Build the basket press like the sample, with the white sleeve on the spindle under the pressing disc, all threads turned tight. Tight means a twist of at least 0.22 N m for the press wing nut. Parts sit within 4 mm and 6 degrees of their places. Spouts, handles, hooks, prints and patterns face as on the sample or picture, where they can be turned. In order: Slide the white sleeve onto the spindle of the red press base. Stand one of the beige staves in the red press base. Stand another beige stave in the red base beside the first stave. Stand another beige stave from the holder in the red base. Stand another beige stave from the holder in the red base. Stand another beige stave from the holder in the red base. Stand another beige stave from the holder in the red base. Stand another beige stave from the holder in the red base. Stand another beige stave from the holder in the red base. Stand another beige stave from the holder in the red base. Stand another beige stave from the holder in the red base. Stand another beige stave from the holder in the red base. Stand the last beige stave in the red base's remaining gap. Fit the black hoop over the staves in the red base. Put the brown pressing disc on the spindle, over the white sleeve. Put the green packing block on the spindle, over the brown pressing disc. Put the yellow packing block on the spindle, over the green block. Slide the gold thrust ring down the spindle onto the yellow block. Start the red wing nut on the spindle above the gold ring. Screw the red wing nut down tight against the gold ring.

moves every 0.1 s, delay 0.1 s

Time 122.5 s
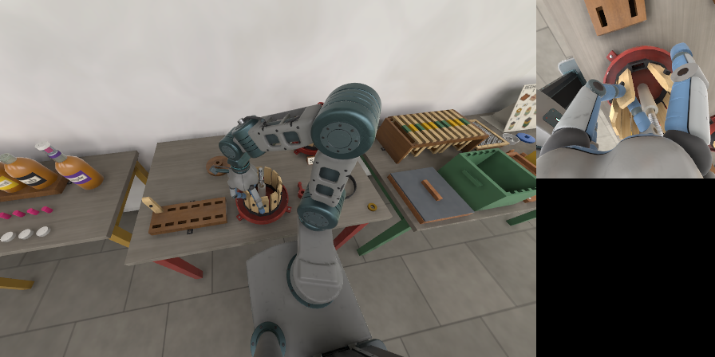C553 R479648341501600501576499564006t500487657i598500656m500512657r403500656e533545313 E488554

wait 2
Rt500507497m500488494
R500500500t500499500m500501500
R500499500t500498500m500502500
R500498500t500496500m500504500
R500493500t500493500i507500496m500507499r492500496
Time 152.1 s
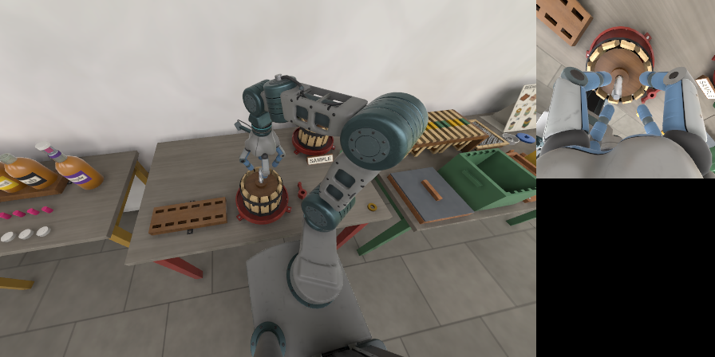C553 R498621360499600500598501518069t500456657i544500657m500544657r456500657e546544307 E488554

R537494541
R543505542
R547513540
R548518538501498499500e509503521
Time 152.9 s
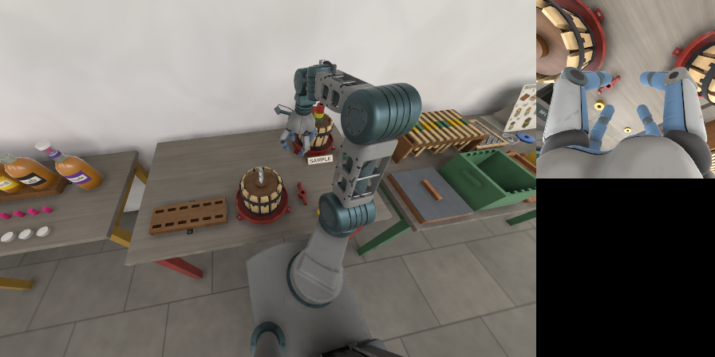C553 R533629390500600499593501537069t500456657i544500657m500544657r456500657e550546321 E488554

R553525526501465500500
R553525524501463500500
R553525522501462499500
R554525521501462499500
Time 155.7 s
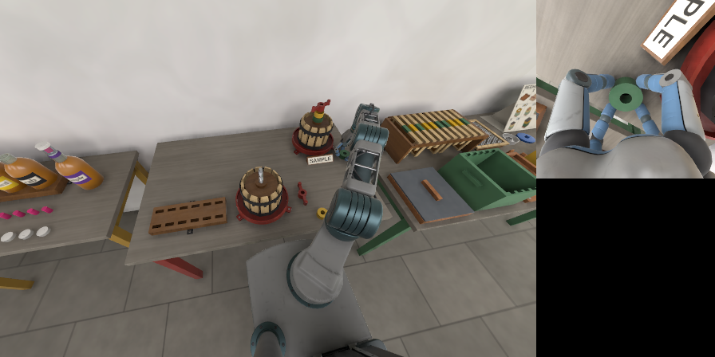C553 R610682428500600500495500600055t500463657i536500657m500537657r463500657e583599363 E488554

Rt500501500i501500500m500496500r499500500
Rt500503499i494500498m500494498r506500498
R500499500t500511496i482500493m500483494r518500494
R500493499t500518493i471500488m500473488r529500488
R498484498t500519492i470500486m500471487r530500487
R490472491
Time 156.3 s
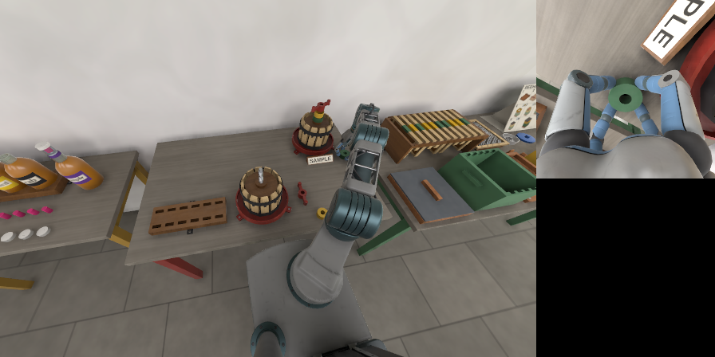C553 R609681428500600500495500600049t500466657i534500657m500534657r466500657e583598363 E488554

R481464483
R471458474
R463458469e486447469
R458460467499500500500e483453465
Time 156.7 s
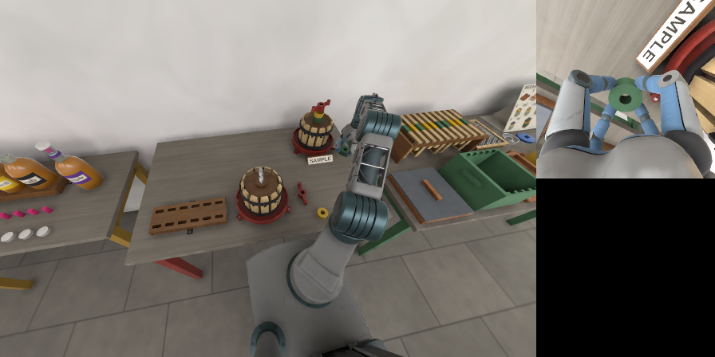C553 R600665420500600501495499600048t500466656i533500657m500534657r466500657e579574352 E488554

R456462467
R454464468
R452465468
R451467468
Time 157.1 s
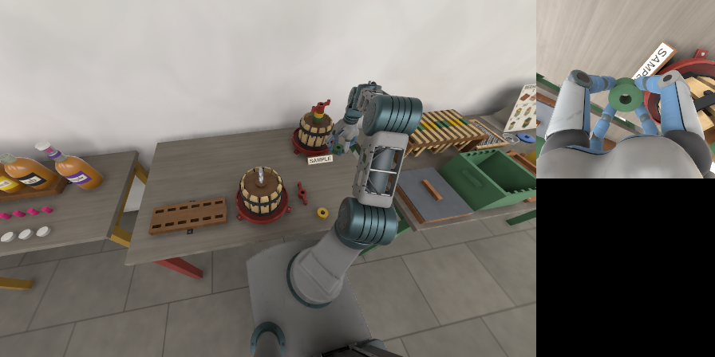C553 R584651408501600501496499600048t500466656i533500657m500534657r466500657e572561341 E488554

R450469469
R448471470
R448472470
R447473469
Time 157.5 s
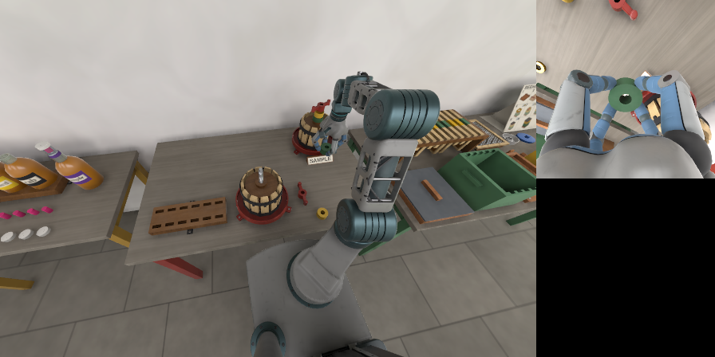C553 R561637393501600501496499600048t500466656i533500657m500534657r466500657e562549322 E488554

R446474469
R445476470
R445478470
R444479470e494497485
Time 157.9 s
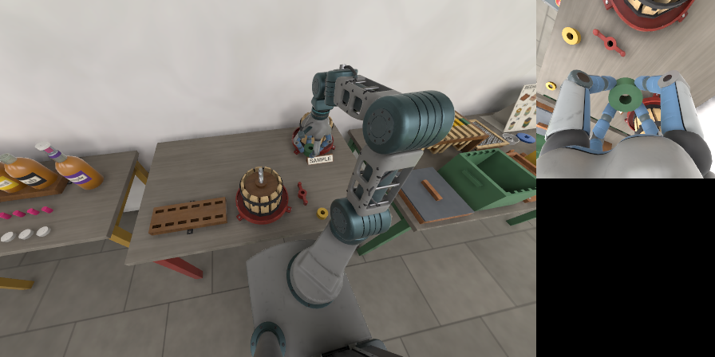C553 R541628382501600501496499600048t500466656i533500657m500534657r466500657e558546313 E488554

R443481469
R443483469
R443486470
R447489472
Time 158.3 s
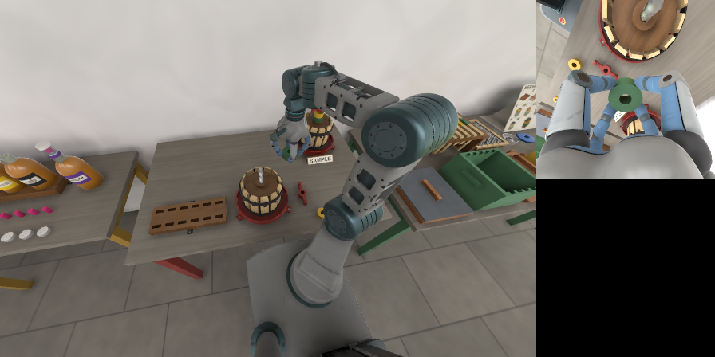C553 R518620369501600501496499600048t500466656i533500657m500534657r466500657e555545307 E488554

R454492474
R463496478
R471499482
R482502487
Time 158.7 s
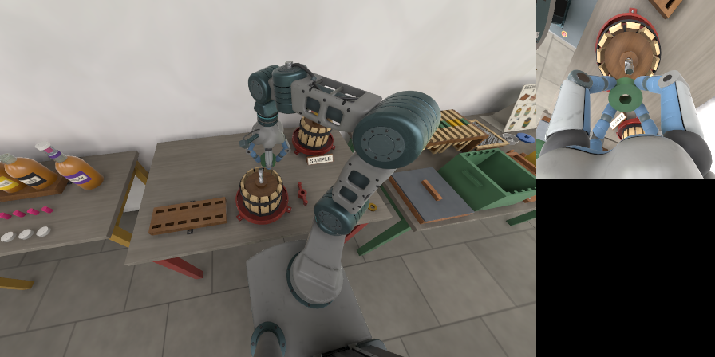C553 R499616358501600500496500600048t500466656i533500657m500534657r466500657e551544308 E488554

R490503492
R496502497
R498500499
hold
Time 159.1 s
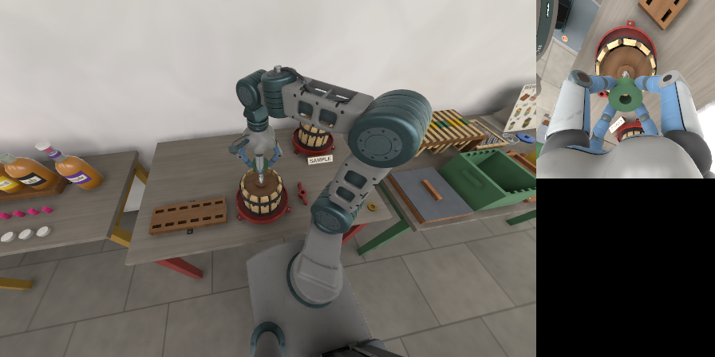C553 R494617354500600500496500600048t500466656i533500657m500534657r466500657e549544308 E488554

hold
R501503501
R501506501
R500508500
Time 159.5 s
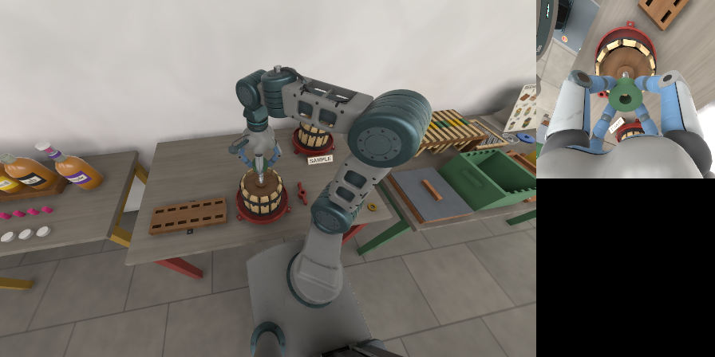C553 R494618354500600500496500600048t500466656i533500657m500534657r466500657e549544308 E488554

R500510500
R500516500
R500523500
R500530500
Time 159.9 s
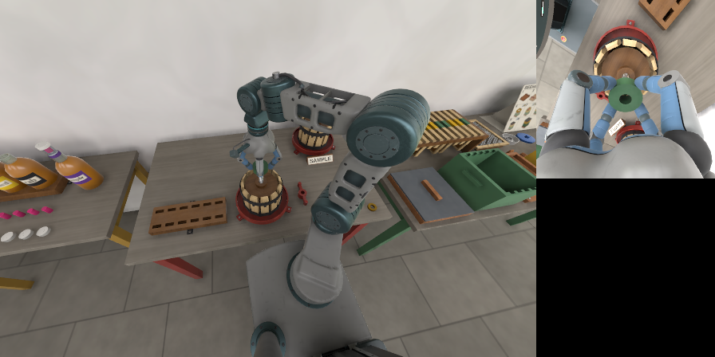C553 R493622354500600500496500600048t500466656i533500657m500534657r466500657e548544309 E488554

R500533500
R501529500
R501523500
R500516500
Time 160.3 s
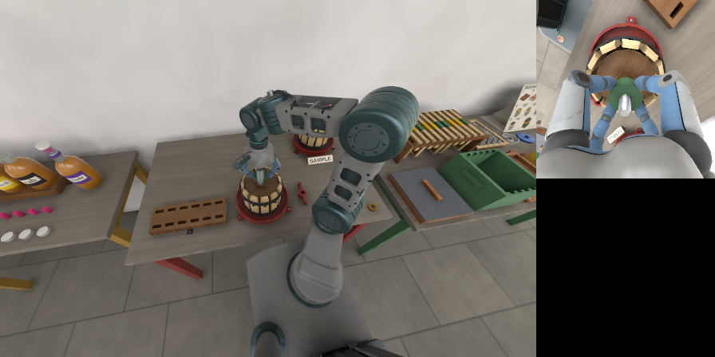C553 R494637354500600500496500600048t500466656i533500657m500534657r466500657e545545312 E488554

R500510500
hold
hold
R500500500t500517493m500471486r529500486
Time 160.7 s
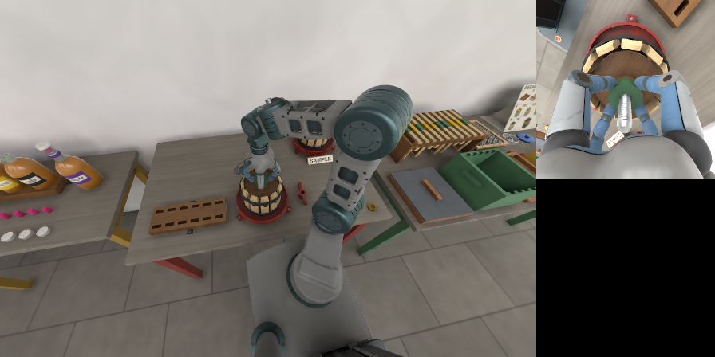C553 R494640354500600500496500600048t500466656i533500657m500534657r466500657e544545312 E488554

hold
Rt500513496i478500491m500478491r522500491
Rt500505499i492500498m500492498r508500498
R500499500t500499500i501500500m500501500r499500500
Rt500497500i503500500m500503500r497500500
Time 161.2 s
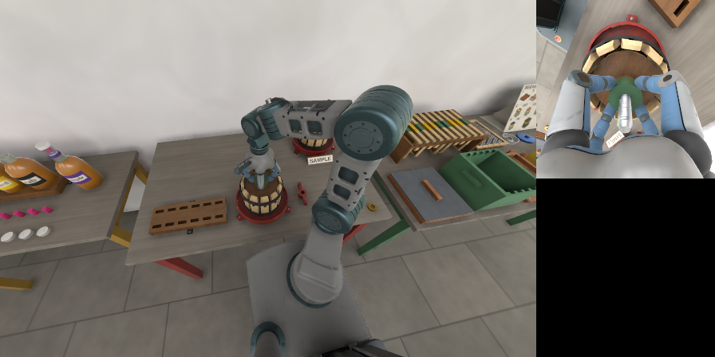C553 R494640354500600500496500600050t500465657i534500657m500534657r465500657e544545312 E488554

R500498500t500495500i505500500m500505500r495500500
R500493500t500492500i508500500m500508500r492500500
R500486500t500494500
R500473500r496500500
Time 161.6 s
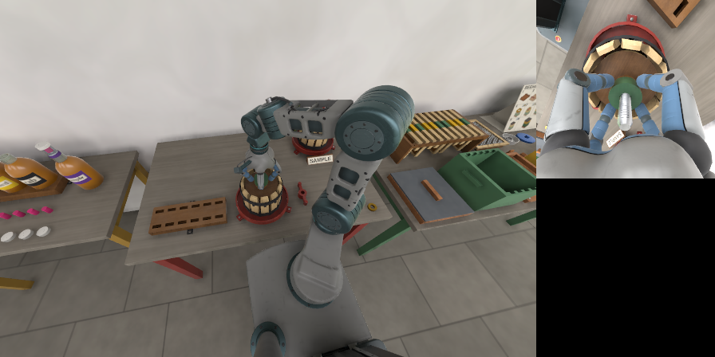C553 R494638354500600500496500600063t500459657i540500657m500541657r459500657e545545311 E488554

R501462499i499500500m500499500r501500500
R504460494t500505499i491500498m500491498r509500498
R509466489t500503501i497500500m500497500r503500500
R516480485t500506499i490500498m500490498r510500498
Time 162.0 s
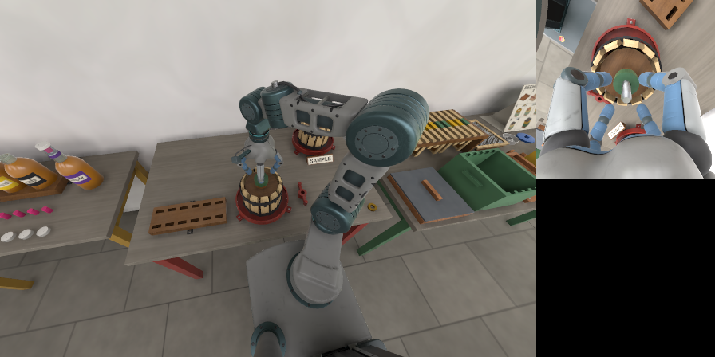C553 R495623352500600500496500600061t500459656i539500657m500539657r461500657e551544307 E488554

R524494482t500500501i502500501m500502501r498500501
R535512481
R543526482
R546535486
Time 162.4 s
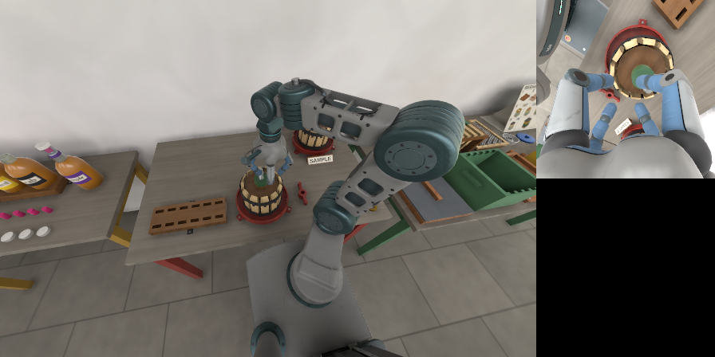C553 R504622346500600500495500600058t500461657i538500657m500538657r462500657e560545301 E488554

R546538490e523500481
R546540493e517497485
R547541494e510495488
R546541496e504496492
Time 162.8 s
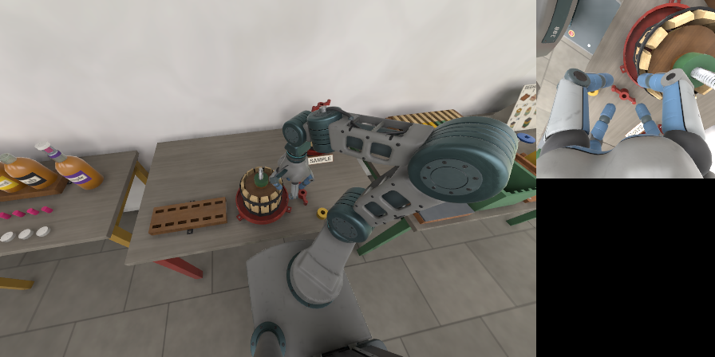C553 R524638341500600500495500600061t500460658i540500657m500540657r460500657e569545292 E488554

R545541497
R545541496
R543540496e499503506
R539537495
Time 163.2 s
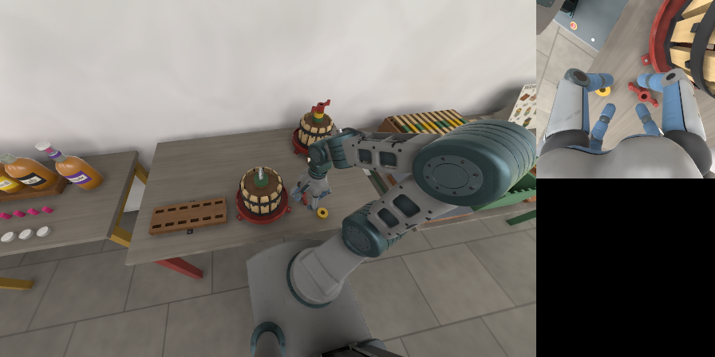C553 R543656339500600499495501600061t500460658i540500657m500540657r460500657e569544291 E488554

R534532493
R527526495
R521520496
R514513497
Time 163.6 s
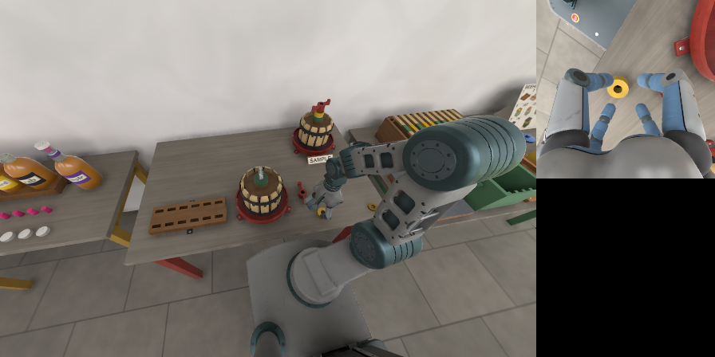C553 R558669337500600500495500600061t500460658i540500657m500540657r460500657e570546296 E488554

R508508500
R503504501
hold
hold
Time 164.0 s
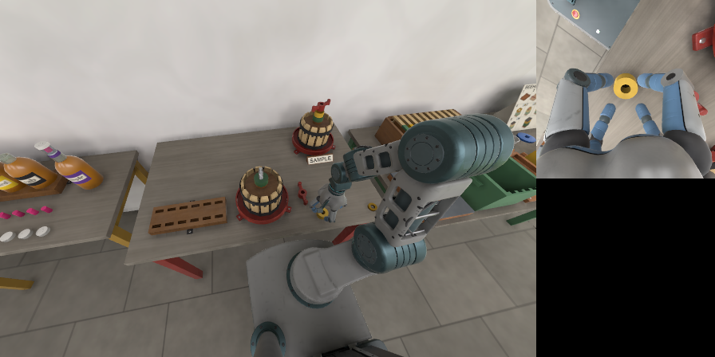C553 R562674337500600500496500600061t500460658i540500657m500540657r460500657e570547300 E488554

hold
R500506500e500504503
R500513501t500505500i495500500m500495500r505500500e499508509
R500516501e498508513
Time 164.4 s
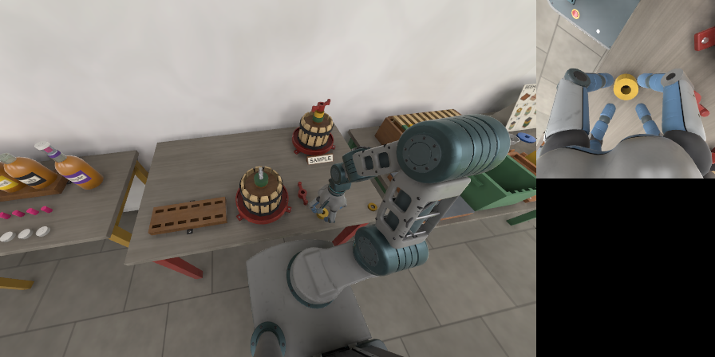C553 R562675337500600500496500600061t500460658i540500657m500540657r460500657e570547300 E488554

R500516501t500505500i495500500m500495500r505500500e498509513
R500513500t500505500i495500500m500495500r505500500
R500508500t500505500i495500500m500495500r505500500
R500504500t500505500i495500500m500495500r505500500
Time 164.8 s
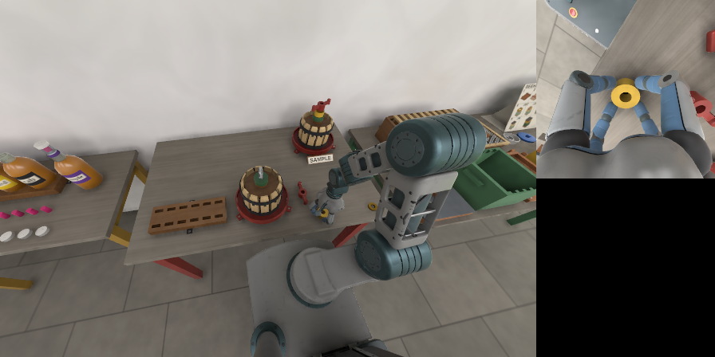C553 R562681337500600500496500600048t500467658i533500657m500534657r466500657e569550306 E488554

R500501500t500505500i495500500m500495500r505500500
Rt500504498i494500498m500494498r506500498
Rt500511495i483500493m500482493r517500493
R500499500t500518491i472500486m500472486r527500486
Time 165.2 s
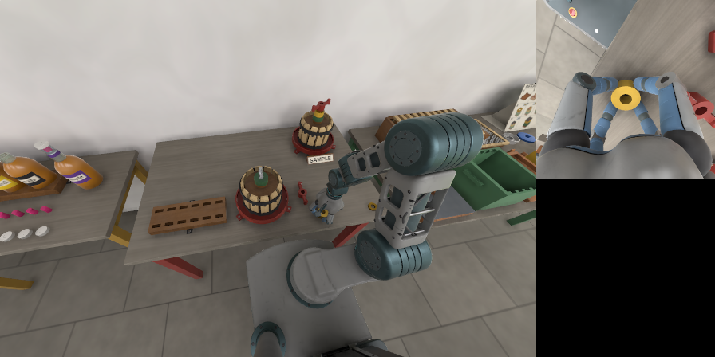C553 R562681337500600500496500600042t500470657i530500658m500531658r469500657e568551306 E488554

R499493500t500519491i470500485m500470484r529500485
R498484500i471500485e503497476
R491470502e503495464
R483457503e502490463
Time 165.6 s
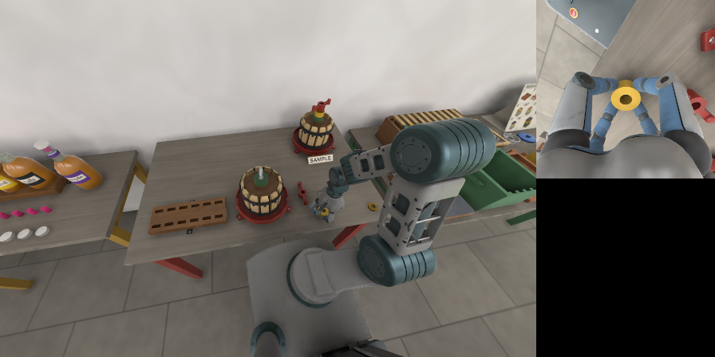C553 R561677337500600500496500600040t500471656i530500657m500530657r470500657e569551302 E488554

R474450507e502488468
R468448509
R464447508
R460448509
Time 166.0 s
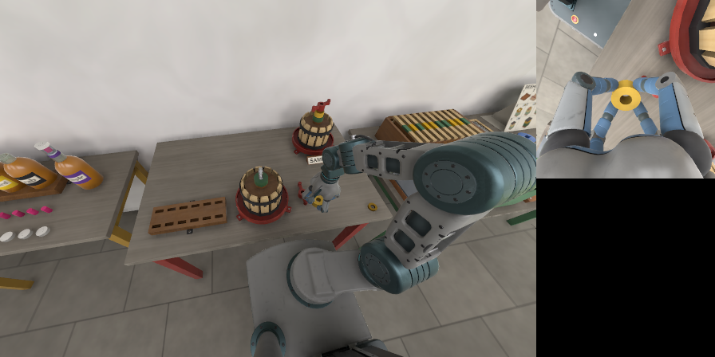C553 R550656340500600500496500600040t500471656i530500657m500530657r470500657e570546288 E488554

R457451511
R455453511
R453456512
R451459513
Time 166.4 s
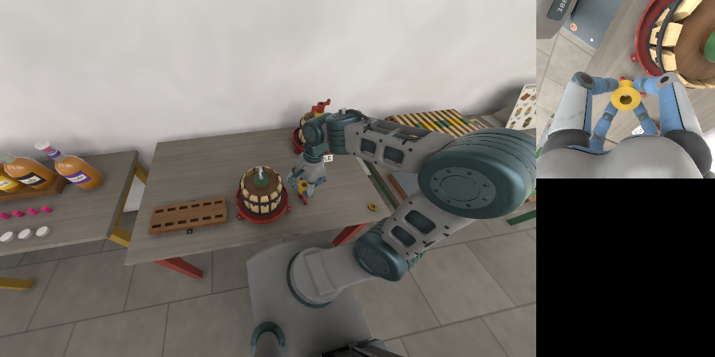C553 R532635344500600500496500600040t500471656i530500657m500530657r470500657e570545287 E488554

R448463515
R447467517
R449474517
R453481515
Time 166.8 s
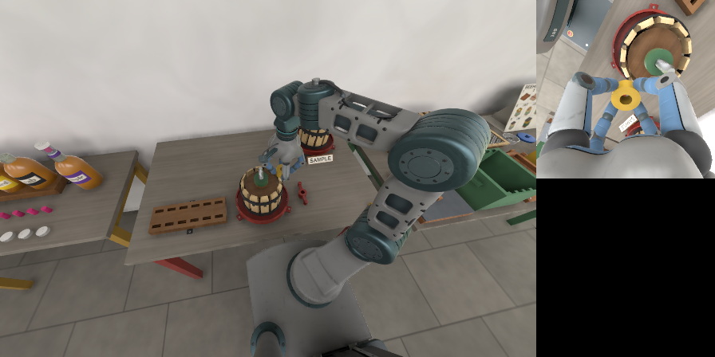C553 R508619351500600500496500600040t500471656i530500657m500530657r470500657e560546301 E488554

R461489511
R468495508
R479501503
R488504499
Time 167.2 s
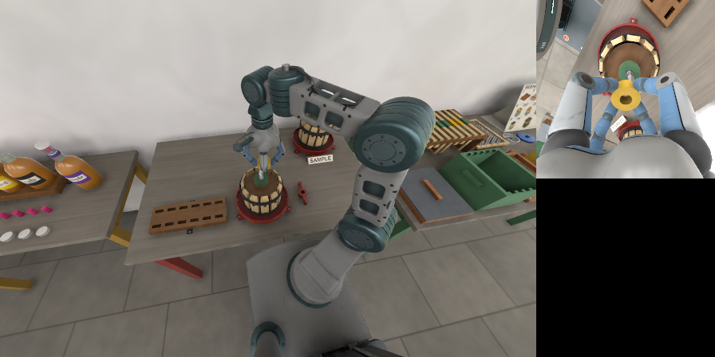C553 R496615354501600500495500600040t500471656i530500657m500530657r470500657e552547308 E488554

R495503498
hold
hold
hold
R501503500
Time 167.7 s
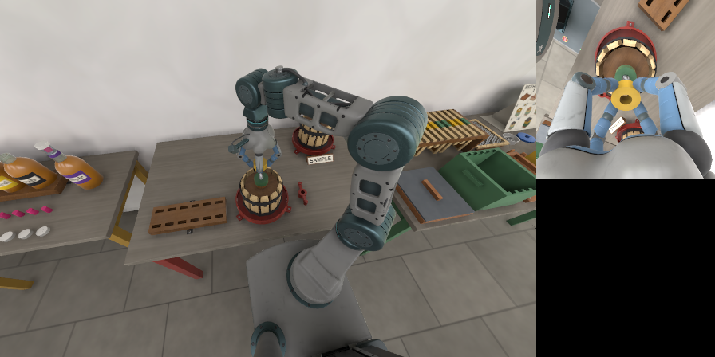C553 R493617353500600500496500600040t500471656i530500657m500530657r470500657e550547309 E488554

R501507500
R500509500
R500511500
R500518500
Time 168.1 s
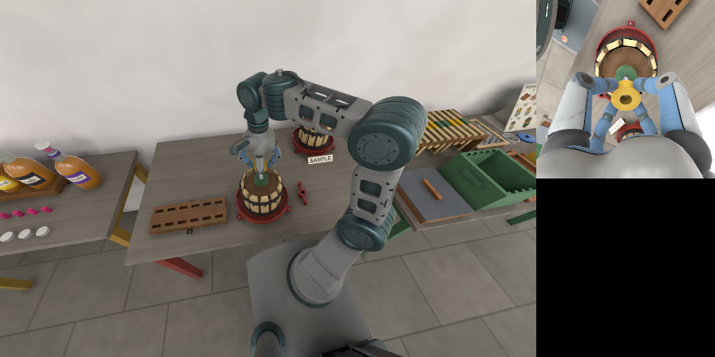C553 R494619354500600500496500600040t500471656i530500657m500530657r470500657e550548309 E488554

R500524500
R500526500
R500524500
R500518500
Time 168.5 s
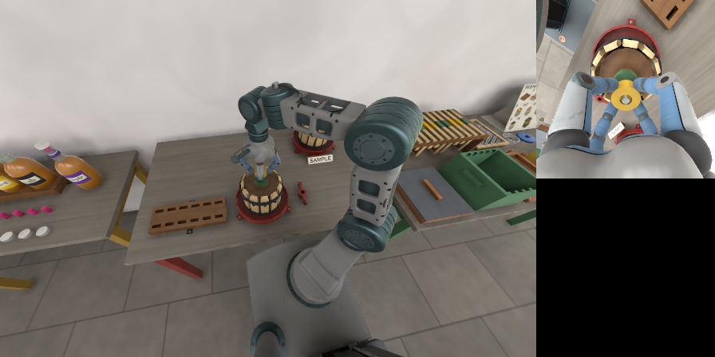C553 R494629354500600500495500600040t500471656i530500657m500530657r470500657e548549310 E488554

R500511500e498505499
R500505500
hold
hold
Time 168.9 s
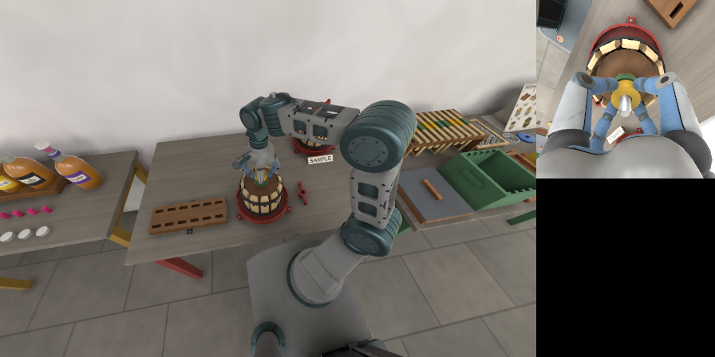C553 R493634354500600500496500600040t500471656i530500657m500530657r470500657e548550310 E488554

Rt500515494i476501489m500476489r523501489
Rt500506499i494501498m500482493r508501498
Rt500486505i528501507m500511505r472501507
Rt500455506i564500500m500544506r436500500
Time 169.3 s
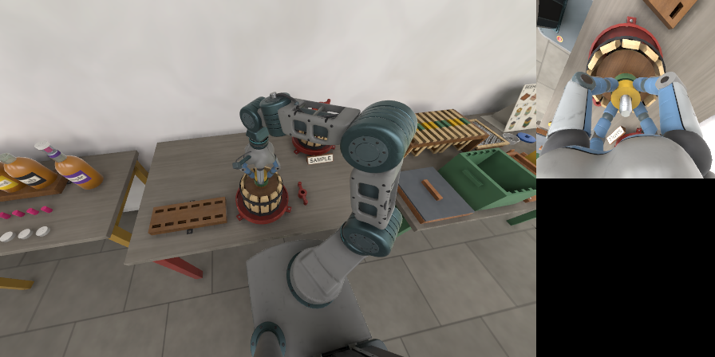C553 R494633354500600500496500600042t500470657i531500657m500530657r469500657e548550310 E488554

Rt500447503i587500484m500553503r413500484
Rt500457498i563500482m500548498r437500482
Rt500474493m500531493r468500485
Rt500487495i513500490m500517495r486500490
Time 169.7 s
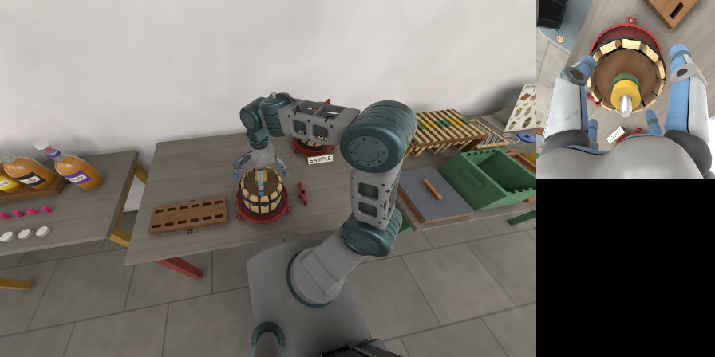C553 R494634354500600500496500600146t500416661i610500649m500581662r390500649e548550310 E488554

Ri511500491r489500491
Ri509500492
R500499500t500506500m500495499r494500495
R500494500t500512500m500489500
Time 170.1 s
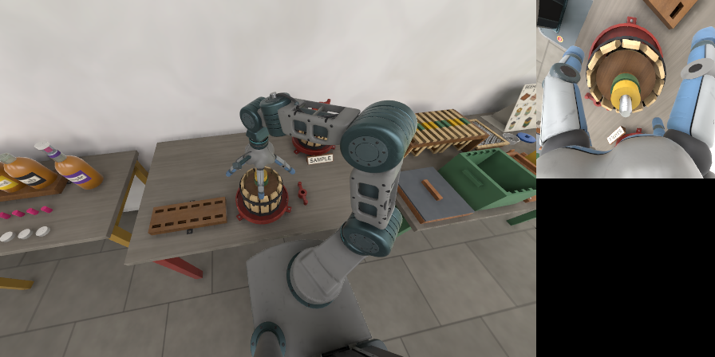C553 R494634354500600500496500600160t500407657i621500640m500593658r379500641e548550310 E488554

R502489499t500512500m500489500
R509488496t500511500m500489500
R519492491t500512500m500489500
R534498486t500512500m500489500
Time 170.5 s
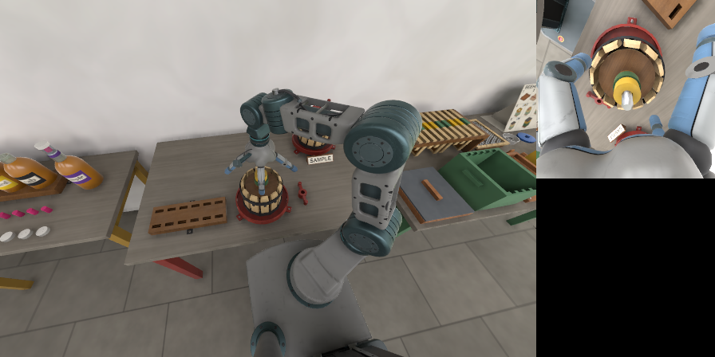C553 R495630353500600500495500600142t500420658i624500638m500581658r376500638e550549308 E488554

R547505482t500511500m500489500
R555511481t500511500m500489500
R558516483t500512500m500489500
R559520486t500511500m500489500
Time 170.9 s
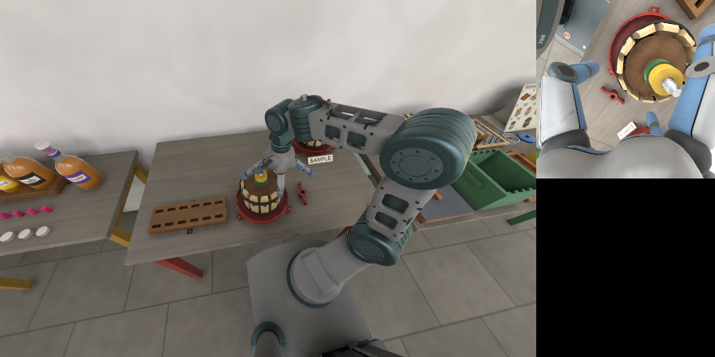C553 R513632346500600500495500600115t500435658i624500638m500568658r376500638e562546297 E488554

R559522488t500512500m500489500
R558523490t500512500m500489500
R557524492t500512492m500488499
R557526494t500512482m500488494
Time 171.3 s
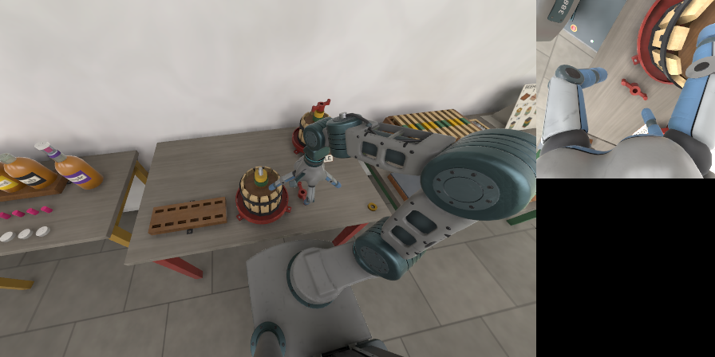C553 R538641341500600500495500600087t500449658i624500638m500555658r376500638e571545285 E488554

R557527496t500513472m500488485
R557527498t500509480m500488478
R557528500t500504488m500489475
R557529501t500500499i500500501m500497499
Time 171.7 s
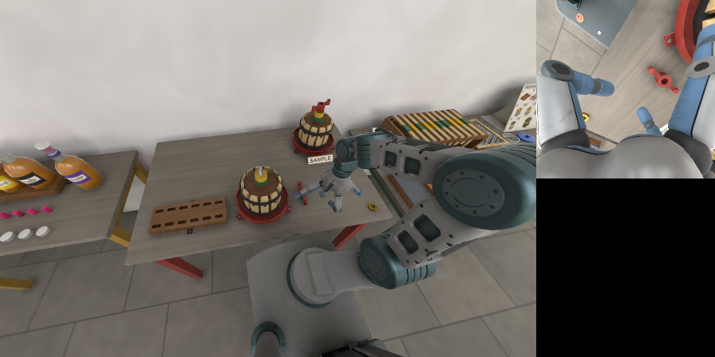C553 R562652339499600500495500600055t500466632i624500638m500540645r376500638e574545282 E488554

R556528503t500505495i498500502m500492498r503500502e512509518
R556528505t500501499i500500501m500499499r501500500e517514522
R556529506t500504497i496500503m500492490r503500502
R556529509t500498500i501500499m500501490r498500498
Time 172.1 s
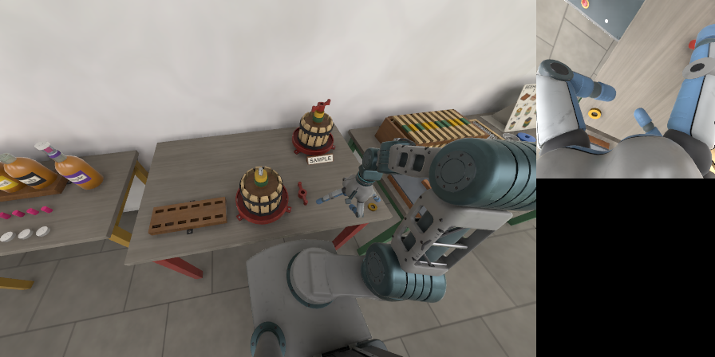C553 R589666340499600499495501600044t500469628i623500639m500532636r378500639e582550293 E488554

R554528510t500501499i499500500m500501501r499500500
R550524509t500498500i503500498m500503497
R544521509r499500499
R535517509t500499500
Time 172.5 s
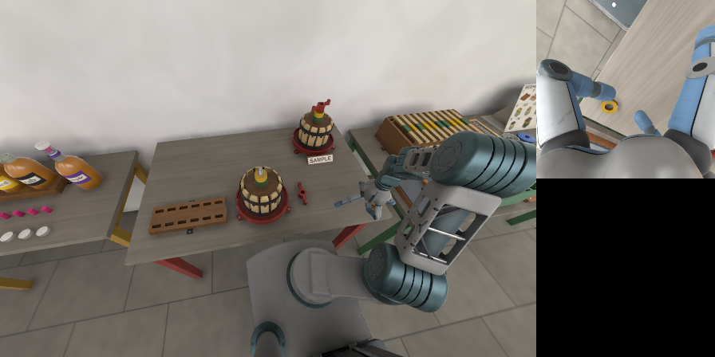C553 R609676343499600499495501600045t500468628i623500639m500532631r377500639e591556300 E488554

R527513507
R519508504
R512504502
hold
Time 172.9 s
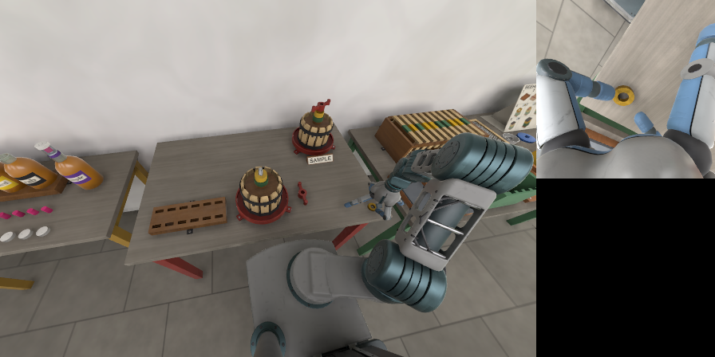C553 R621682345500600500495500600046t500467628i624500638m500533628r376500638e598562305 E488554

R501500501
hold
hold
R500505501
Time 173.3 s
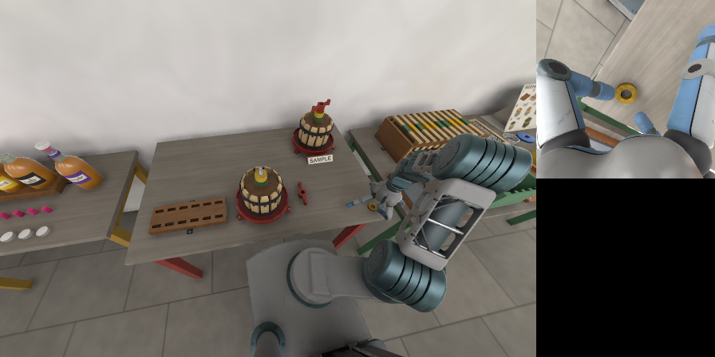C553 R623683346500600500495500600046t500467628i624500638m500533628r376500638e599562305 E488554

R500511501
R500514501
R500514500
R500511500
